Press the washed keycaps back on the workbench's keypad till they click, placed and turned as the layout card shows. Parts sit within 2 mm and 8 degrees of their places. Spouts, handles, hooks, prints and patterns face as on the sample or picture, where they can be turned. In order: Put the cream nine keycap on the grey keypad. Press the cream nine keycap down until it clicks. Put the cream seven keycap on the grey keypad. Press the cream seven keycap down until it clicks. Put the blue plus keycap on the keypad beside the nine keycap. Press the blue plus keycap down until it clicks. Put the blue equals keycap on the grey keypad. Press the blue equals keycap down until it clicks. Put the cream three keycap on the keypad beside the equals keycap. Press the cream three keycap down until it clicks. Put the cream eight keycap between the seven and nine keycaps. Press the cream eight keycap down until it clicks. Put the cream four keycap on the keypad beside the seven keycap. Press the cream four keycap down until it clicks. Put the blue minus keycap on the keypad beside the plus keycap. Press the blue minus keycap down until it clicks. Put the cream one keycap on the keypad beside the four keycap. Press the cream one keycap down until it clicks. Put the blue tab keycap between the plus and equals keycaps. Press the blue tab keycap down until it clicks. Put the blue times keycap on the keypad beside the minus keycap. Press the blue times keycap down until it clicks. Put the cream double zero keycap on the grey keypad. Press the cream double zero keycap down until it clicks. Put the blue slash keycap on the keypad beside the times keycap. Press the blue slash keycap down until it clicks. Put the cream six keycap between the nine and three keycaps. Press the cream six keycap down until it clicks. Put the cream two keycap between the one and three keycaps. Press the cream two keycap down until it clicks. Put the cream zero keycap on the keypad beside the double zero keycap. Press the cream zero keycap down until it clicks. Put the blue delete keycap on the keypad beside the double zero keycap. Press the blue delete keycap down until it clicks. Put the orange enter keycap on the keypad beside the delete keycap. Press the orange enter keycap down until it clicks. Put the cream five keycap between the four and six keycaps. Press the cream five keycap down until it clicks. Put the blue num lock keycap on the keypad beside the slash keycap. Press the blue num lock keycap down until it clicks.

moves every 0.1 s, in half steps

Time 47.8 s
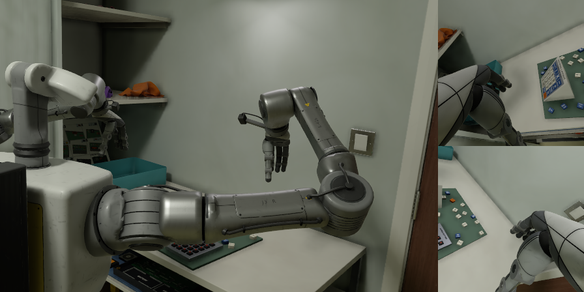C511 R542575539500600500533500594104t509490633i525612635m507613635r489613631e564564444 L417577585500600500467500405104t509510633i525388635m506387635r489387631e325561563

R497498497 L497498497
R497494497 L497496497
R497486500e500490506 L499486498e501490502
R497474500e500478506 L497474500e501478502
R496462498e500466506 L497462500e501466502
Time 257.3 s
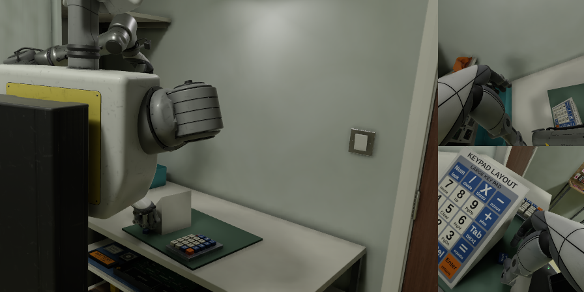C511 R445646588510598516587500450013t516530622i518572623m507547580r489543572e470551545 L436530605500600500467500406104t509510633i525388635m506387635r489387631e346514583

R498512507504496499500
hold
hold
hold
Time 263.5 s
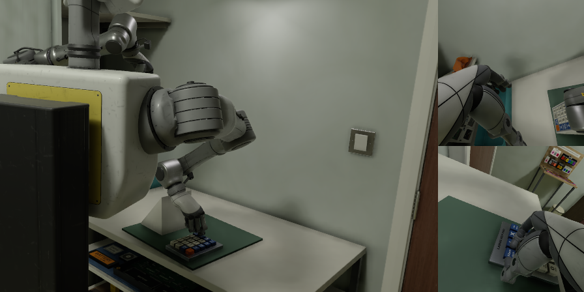C511 R490643578516598512562500421010t517533622i518570624m507547576r489544568e514547544 L436530605500600500467500405104t509510633i525388635m506387635r489387631e345514583

Rm500500505
R502496496m500500502
R502492496m500500502r500500501
R500488497t500502500i500498500r500500501
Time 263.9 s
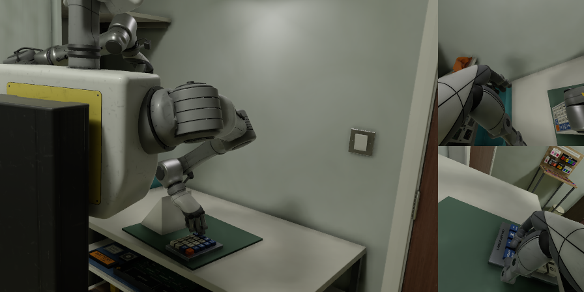C511 R490643578516598512562500421010t517532622i518570624m507547579r489543571e514547544 L436530605500600500467500406104t509510633i525388635m506387635r489387631e345514583

R500490494495500507500t501505500i501495500
R499494493489500515500
R502498493487500516500t501505500i501495500
R502500496489500515500t501505500i500495500
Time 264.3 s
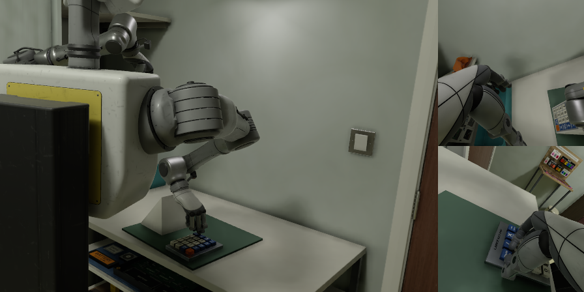C511 R490642577508600506562500421002t518538622i519565624m507547580r489543571e517547544 L436530605500600500467500406104t509510633i525388635m506387635r489387631e345514583

R502502499489500515500t501505500i500495500
R503502500489500515500t501505500i500495500
R504508499t501505500i501495500
R503514497t501504500i501495500
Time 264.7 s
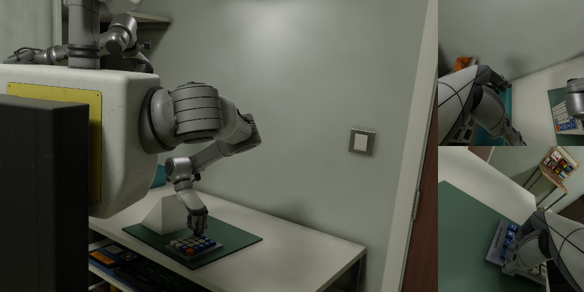C511 R490643577500600500562500421000t518543622i519559624m507547580r489543571e518549543 L436530605500600500467500406104t509510633i525388635m506387635r489387631e345514583

R500518497t500502499i500498499
R499524498t500505498i500496498m500500497r500500497
R499528498
R502528499t500504500m500500496r500500497
